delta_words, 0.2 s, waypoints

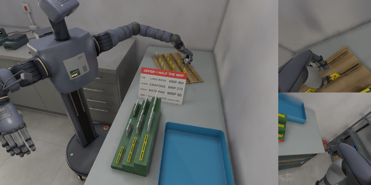R -392 486 333, 0 100 0, 61 0 -79, 96, tips 15 -12 123, 21 106 124, 4 106 125, -13 107 122, -28 104 102. L 350 676 1113, 1 100 0, -98 1 -17, 16, tips 15 -31 125, 24 -62 126, 7 -62 125, -10 -40 66, -22 -40 59. Base. Camera 1641, -1 66 76, 100 1 0

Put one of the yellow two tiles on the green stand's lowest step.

R right 0t500500500 L right 3 down 24 away 6 tipaway 0 open 1t499500500m500500500r500500500l500500500 B500500500
